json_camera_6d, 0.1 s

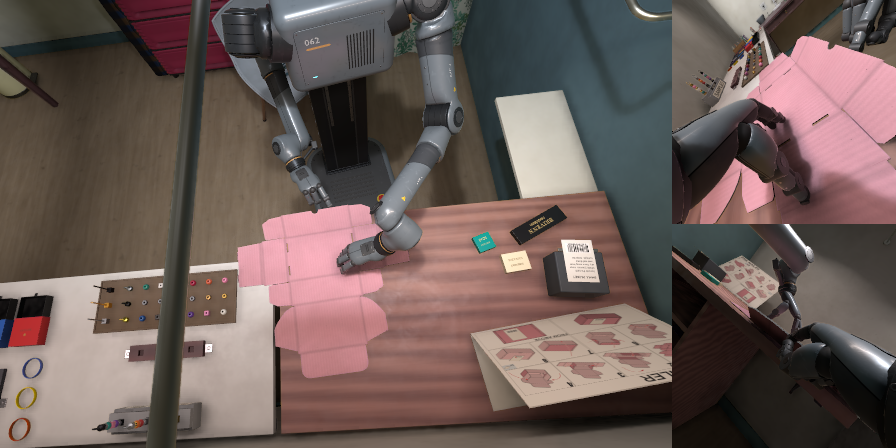R -44 -66 1174, 37 77 52, 31 43 -85, 0, tips 35 77 95, 29 105 122, 6 40 65, -13 38 60. L 74 97 1072, 6 36 93, 98 -20 1, 96, tips 17 13 122, 29 -106 123, 6 -108 124, -18 -107 121. Base. Camera 1858, -10 -34 -94
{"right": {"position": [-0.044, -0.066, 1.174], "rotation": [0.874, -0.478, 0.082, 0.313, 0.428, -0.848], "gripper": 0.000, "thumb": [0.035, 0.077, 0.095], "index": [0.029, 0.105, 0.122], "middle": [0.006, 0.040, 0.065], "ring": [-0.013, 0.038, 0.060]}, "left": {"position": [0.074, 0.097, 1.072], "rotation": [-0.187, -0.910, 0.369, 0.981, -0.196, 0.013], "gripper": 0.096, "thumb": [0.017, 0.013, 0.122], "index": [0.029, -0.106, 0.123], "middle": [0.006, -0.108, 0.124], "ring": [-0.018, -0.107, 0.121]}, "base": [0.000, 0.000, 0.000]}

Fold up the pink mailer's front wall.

{"right": {"position": [-0.044, -0.058, 1.147], "rotation": [0.874, -0.480, 0.076, 0.312, 0.434, -0.845], "gripper": 0.000, "thumb": [0.035, 0.077, 0.094], "index": [0.030, 0.111, 0.120], "middle": [0.006, 0.040, 0.064], "ring": [-0.013, 0.038, 0.060]}, "left": {"position": [0.080, 0.101, 1.092], "rotation": [-0.194, -0.918, 0.346, 0.978, -0.208, -0.002], "gripper": 0.089, "thumb": [0.021, 0.002, 0.125], "index": [0.029, -0.106, 0.123], "middle": [0.006, -0.093, 0.127], "ring": [-0.018, -0.107, 0.121]}, "base": [0.000, 0.000, 0.000]}
